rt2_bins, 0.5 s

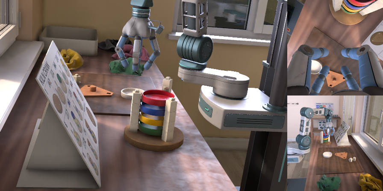R 470 156 190, 0 0 -100, 98 -19 0, 52, tips 0 -35 158, 35 0 157, 0 35 157, -35 0 158. Camera 650 1476 509, -15 -94 -31, -99 13 9

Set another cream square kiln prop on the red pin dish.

0 172 56 107 128 128 199 173 128 128 128 128 128 128 128 128 128 128 128 128
